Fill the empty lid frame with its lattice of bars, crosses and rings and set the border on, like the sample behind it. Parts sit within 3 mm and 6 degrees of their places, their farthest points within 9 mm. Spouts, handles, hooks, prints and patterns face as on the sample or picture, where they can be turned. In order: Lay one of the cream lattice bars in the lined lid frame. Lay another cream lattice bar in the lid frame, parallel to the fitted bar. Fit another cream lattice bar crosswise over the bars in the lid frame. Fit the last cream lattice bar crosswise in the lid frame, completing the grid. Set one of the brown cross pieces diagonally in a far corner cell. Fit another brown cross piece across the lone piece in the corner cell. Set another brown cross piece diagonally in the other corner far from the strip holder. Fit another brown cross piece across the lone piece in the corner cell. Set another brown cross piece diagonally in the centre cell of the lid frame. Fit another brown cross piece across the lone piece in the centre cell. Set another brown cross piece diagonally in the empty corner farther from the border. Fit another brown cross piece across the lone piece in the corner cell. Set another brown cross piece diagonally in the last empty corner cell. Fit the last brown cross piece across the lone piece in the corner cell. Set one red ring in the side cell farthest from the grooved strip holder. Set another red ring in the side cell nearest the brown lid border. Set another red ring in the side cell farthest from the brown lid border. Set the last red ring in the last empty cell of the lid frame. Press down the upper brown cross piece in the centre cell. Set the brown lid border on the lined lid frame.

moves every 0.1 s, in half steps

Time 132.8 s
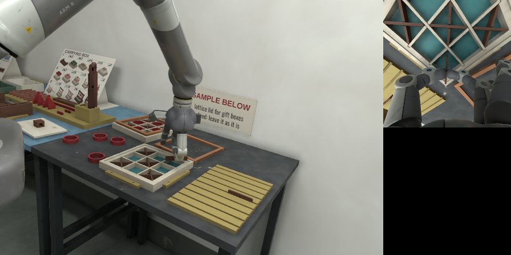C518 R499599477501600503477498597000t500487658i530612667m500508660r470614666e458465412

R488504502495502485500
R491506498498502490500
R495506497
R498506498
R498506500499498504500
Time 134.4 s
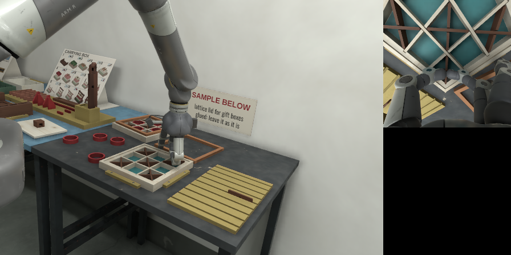C518 R497603478501600501477500597000t500487658i530611668m500508660r470612668e459467414

Rt500497500m500503500
Rt500495500m500505500r500498501
Rt500495500i500504497m500507500r500503498
Rt500497500i500508494r500509493
Ri500512491r500511491
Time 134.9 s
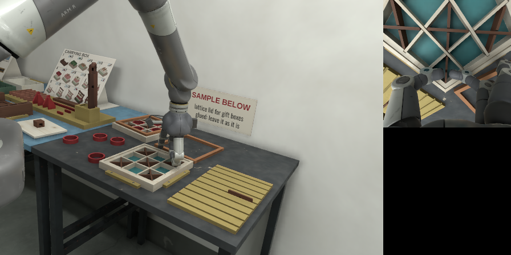C518 R497603477501600501477500597010t500482658i530616664m500515660r470616665e459467414

Rr500510492
Ri500506495m500501500
R500496500r500504497
R500492500i500502498
R502486498
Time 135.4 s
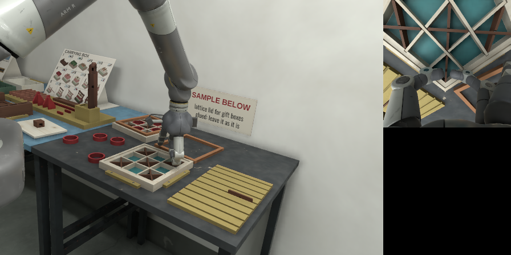C518 R497602477501600501477500597012t500481658i530624657m500516660r470624658e459467414

R505482495500502500500r500501499
R512480490502506500500
R523480481502510502500
R538484466502518502500r500502498
R557488455502524502500
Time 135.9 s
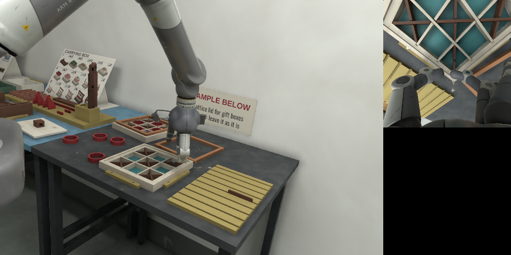C518 R504597472501600502487498599012t500481658i530625657m500517660r470623659e459464410

R569492444504530501500
R577498435504534501500
R582500430504536499500
R583500432504538499500
R583500432504538499500
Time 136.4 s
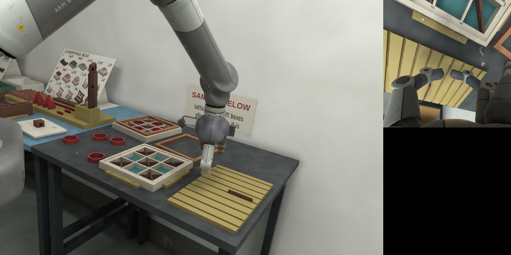C518 R523597456502600505517494598012t500481658i530625657m500517660r470623659e465465401

R583500432506536499500
R577506435506534499500
R569514442504530499500
R556520453502526500500
R542520466502520498500
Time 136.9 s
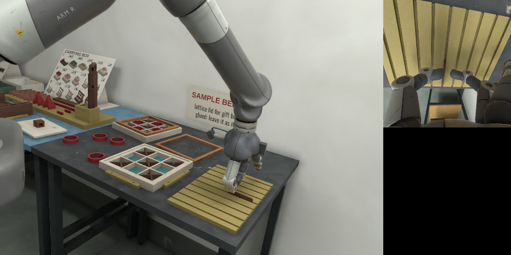C518 R545600438504600509548491587012t500481658i530625657m500517660r470623659e473470394

R526518477502512498500
R514514487502506498500
R507510495
hold
hold
hold
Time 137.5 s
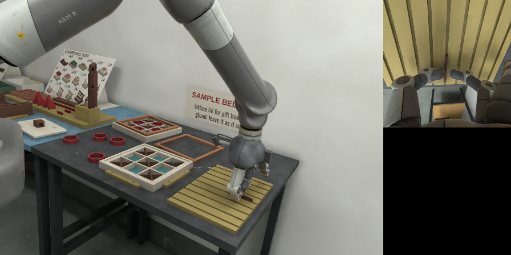C518 R548603436505599509552489585012t500481658i530625657m500517660r470623659e475473393

R500504500498502500500t500505500m500495500r500502498
R500510500
R500512500t500505500m500495500
R500508500t500504500m500495500
Rt500504500m500495500
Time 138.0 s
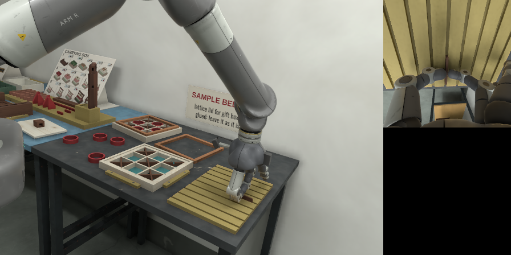C518 R548605436505600508553490585001t500486658i530625657m500511660r470622660e476474394

Rt500504500
Rt500500499i500499501m500498498r500502498
Rt500501497i500494505m500495496r500498501
Ri500493506r500495504
Rt500503498i500492506m500495498r500494505
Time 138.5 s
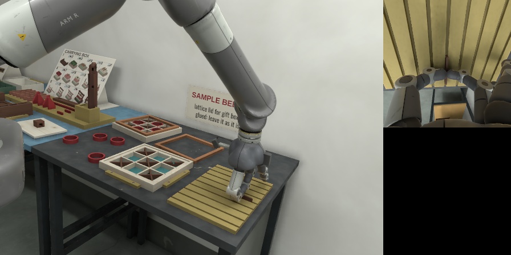C518 R547605436505600508552490585000t500487657i530620660m500509659r470617664e476474394

Rt500503499i500492506m500496499r500496503
R500498500i500492506
R500496500i500492505
R496490503500502500500i500492505m500497499r500499501
R493482505500504500500i500492505r500498501
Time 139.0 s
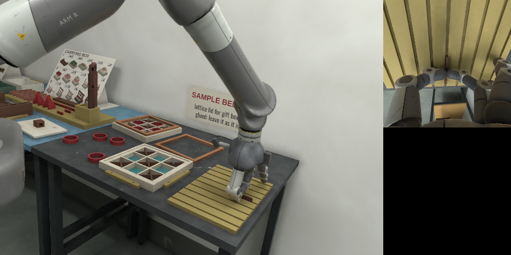C518 R547604436505600508553490584000t500487657i530608669m500508660r470612667e475473394

R482474514500508500500i500496503r500499501
R470472524500514500500
R452472538498520500500
R440472548496526503500t500502499r500501499
R430482558496532503500
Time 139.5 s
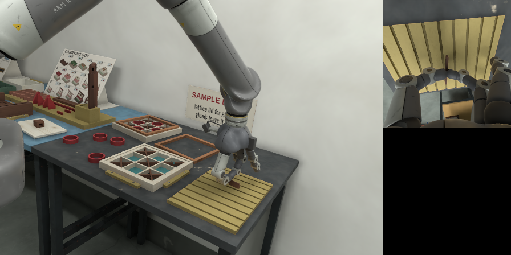C518 R539597443506600507563491577000t500487657i530604672m500509660r470612668e467466399

R422494563496536503500
R417502565498536502500
R418500564498536502500
R418500562499536504500
R420500564499536504500
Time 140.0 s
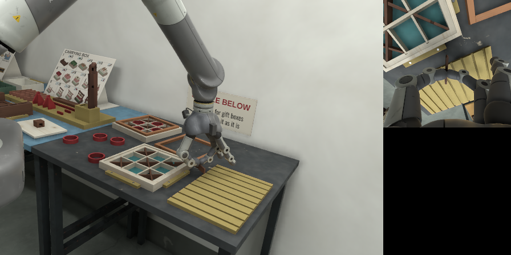C518 R515596462505600503587494548000t500487657i530604672m500508660r470609670e453461413

R427500556498532502500
R436500551498528502500i500501499r500505496
R450506538499522504500
R466514527500516502500
R481514516500508502500
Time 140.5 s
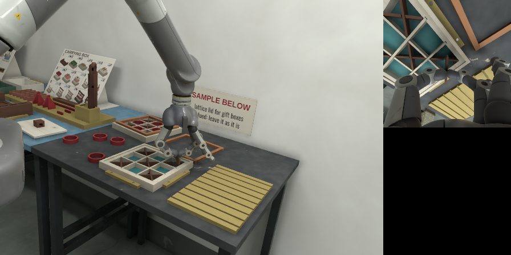C518 R499597474504600501597496525000t500487657i530605671m500508660r470608670e445461421

R489512508500504502500
R496506503500502500500
hold
hold
R500500500
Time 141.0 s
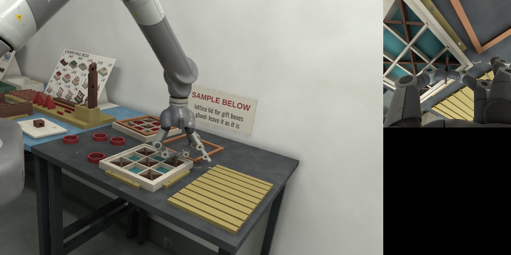C518 R498599475503600501597497523000t500487657i530605671m500508660r470608670e445462423

R500500502
R497502507497500493500
R496504511493498487500
R496504511490498490500
R499506506491500496500
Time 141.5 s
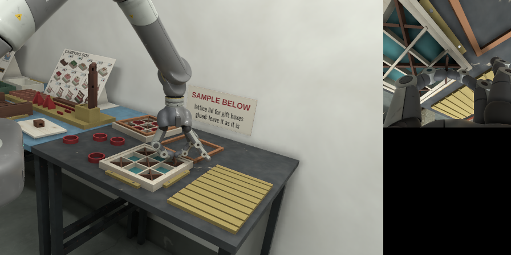C518 R497599477510599495597492524000t500487657i530605671m500508660r470608670e441463427

R501508504
R498506502
R500504500504500501500
R500506498508500500500
R502508498511500502500
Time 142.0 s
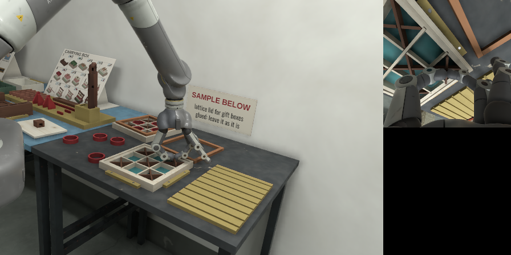C518 R497601477509600498597491524000t500487657i530605671m500509660r470608670e442464427

R500508498509498502500
R500510498
R500508500502500502500
R500506500
hold
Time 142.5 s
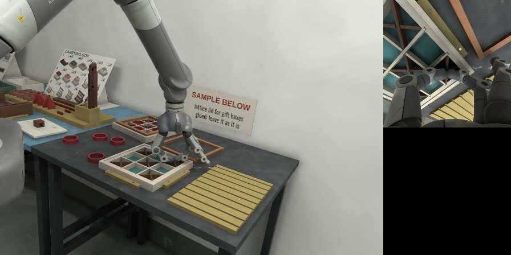C518 R497603477508600502597492524000t500487657i530605671m500509660r470608670e444464425

hold
hold
R500500498t500501500m500498499r500503498
R500496498t500499500m500499500r500501500
R500488500500494500500t500498500m500502500
R500482500500484500500t500493500i500506496m500508500r500505496
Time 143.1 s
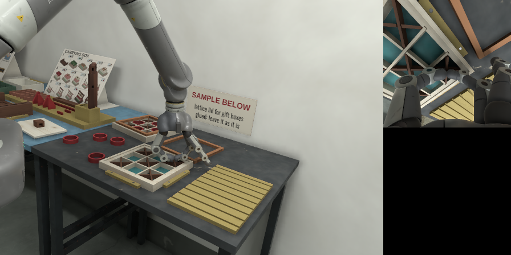C518 R497602477508600502596492526000t500487658i530605671m500509660r470608670e444463425

R500486500500452498500t500495500i500513492r500511492
R500492500502418498500i500514491r500513490
R500498498502402500500i500512491r500510492
R502500498502400500500r500506495
R502500500500402500500i500504496r500504496
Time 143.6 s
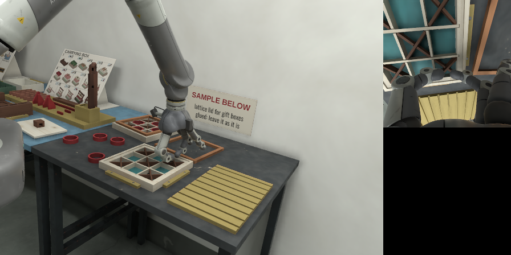C518 R497600477506600508554490583011t500482657i530621660m500516660r470621660e451461416

R500500502500402500500i500504496r500503497
R500502502494402501500i500504496r500502498
R500506502490408502500
R500514502492444501500
R500522500496482501500
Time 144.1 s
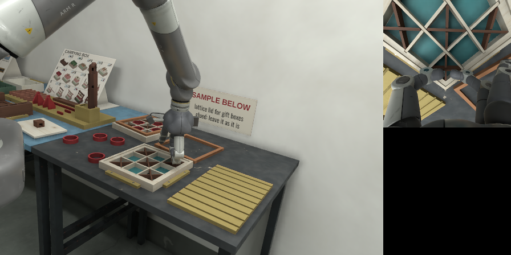C518 R497601478499600505479495598012t500482658i530621661m500517660r470624657e461466411

R500518500
R500516500500500500500
Rt500499501
R498510498
hold
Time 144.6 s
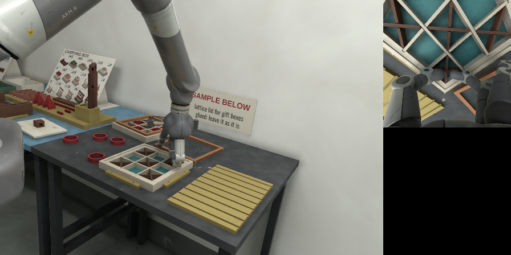C518 R497604477499600504475496597011t500482656i530621661m500516660r470624657e461468412

Rt500498503
hold
hold
R500500500t500487504m500511501
R500492500t500476503m500522501
R500488498t500471507m500522505
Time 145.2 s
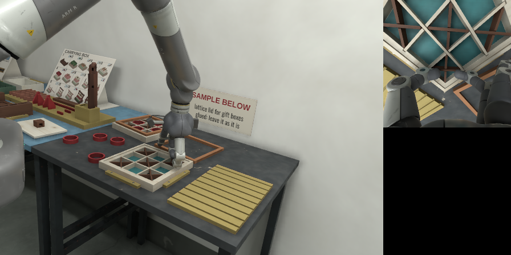C518 R497603477499600504475496597038t500469659i530621661m500530661r470624657e461467412

R498486498t500475505m500512504
R496484499t500491502
R492482500500502500500t500499501
R478480500502506500500t500506499
R459482500502508500500t500506500
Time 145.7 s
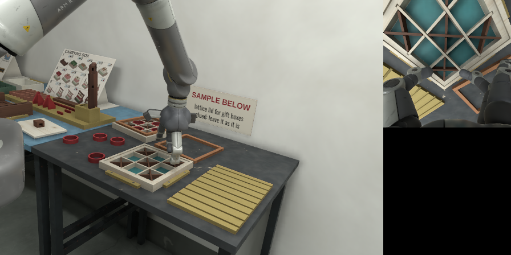C518 R493598477499600505478495597058t500457664i530621661m500538664r470624657e458464410

R439488499500512500500
R421494501500516502500
R406496499502518502500
R398498497502520500500
R394500498502520500500
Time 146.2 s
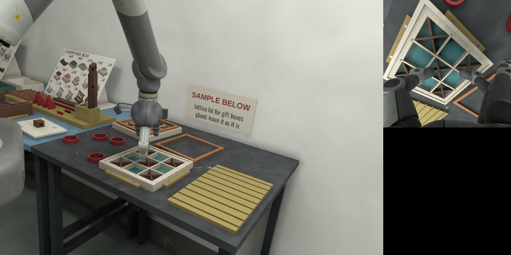C518 R472597477500600506493494600055t500460663i530621661m500538664r470624657e446455410

R392500500502520502500
R392500500502520502500
R396502499502520502500
R404512500502518502500
R418524499502514500500
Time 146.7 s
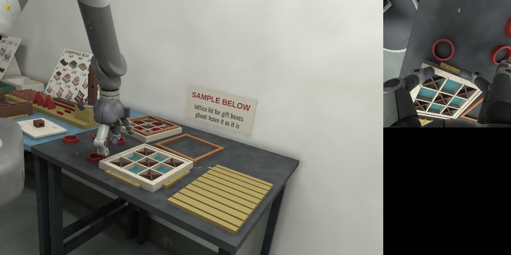C518 R441598477501600509513491599055t500460663i530621661m500538664r470624657e430450413

R436526498500512500500
R453522499500508502500
R473516499500504502500
R486512501500502500500
R494506499
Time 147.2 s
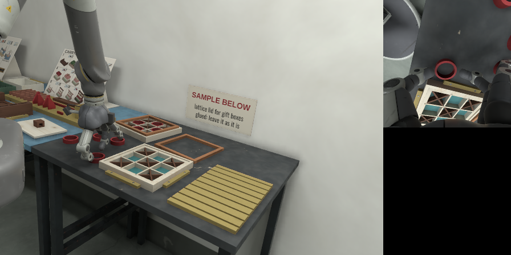C518 R432603477502600509519491598055t500460663i530621661m500538664r470624657e425451418

hold
R502500500
hold
hold
R502502500502500500500
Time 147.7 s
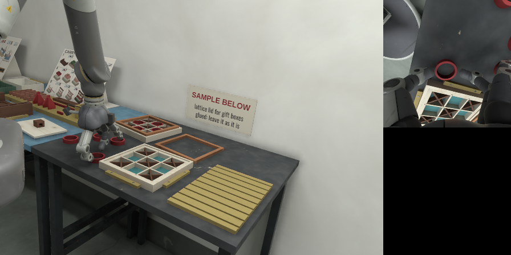C518 R432604477502600509519491598055t500460663i530621661m500538664r470624657e425451418

R506504499
R504508499
R502510500
R500508500
R500504500
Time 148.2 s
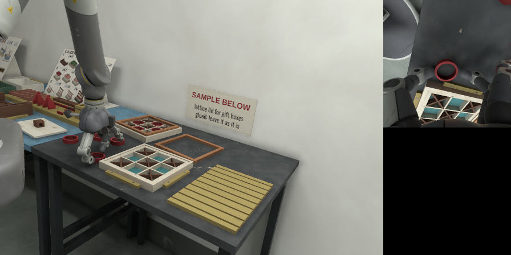C518 R433606477502599510519490598055t500460663i530621661m500538664r470624657e425452420

hold
hold
Rt500502497i500504496m500495495
Rt500504495m500495496
Rt500504496m500495497
Rm500496499
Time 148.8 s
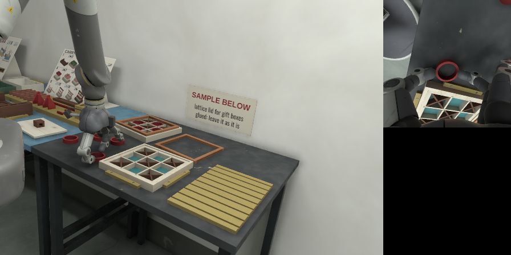C518 R433606477502599510519490598046t500464658i530620661m500533661r470624657e425452420

Rt500502499m500499499
Rt500499504i500504496m500497499r500499501
Rt500501504i500502499m500494498r500495504
Rt500502502i500497502m500493497r500493506
Rt500505498i500494505m500492498r500492506
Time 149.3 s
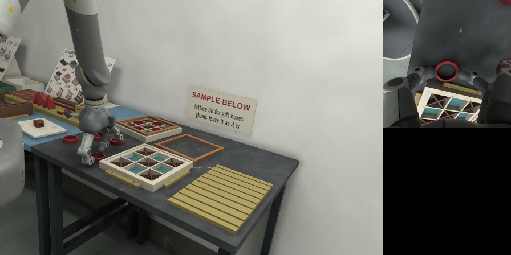C518 R433606477502599510519490598046t500462661i530618662m500531660r470619661e425452420

Rt500505497i500492506r500492506
Rt500505497i500492506r500492506
Ri500493505r500492505
Rr500492505
Ri500501499r500492505
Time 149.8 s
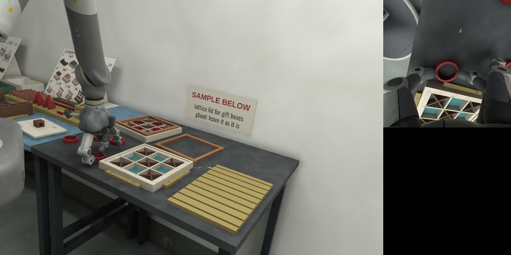C518 R433606477502599510519490598045t500464659i530607671m500532661r470607670e425452420

R500498500t500503499r500492505
R500494500m500493498r500492505
R504484499500502500500r500493503
R510476500500504500500m500494498r500496502
R523470502502508500500
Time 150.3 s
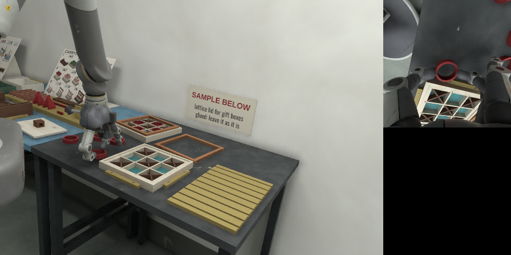C518 R434602477502599510520490597045t500464659i530604673m500532661r470597675e425450417

R542470504504514499500i500506496
R564470504506522499500r500500499
R581472507508526499500
R585488508507528497500t500502499i500505496r500502499
R581506507507528497500
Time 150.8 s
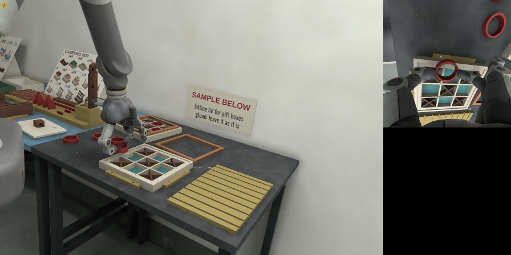C518 R454596479507599515542483589045t500464659i530605672m500532661r470598674e428448412

R565516508506522497500
R547518503504516497500
R529516503504510497500
R513512502
R504506499
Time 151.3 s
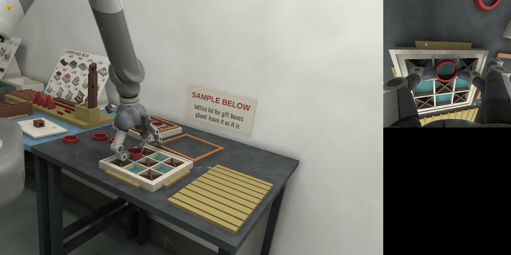C518 R463600480510598517551480584045t500463659i530604673m500532661r470599674e433452415

hold
hold
R500500500
R500500500498502498500
R500500502487502498500
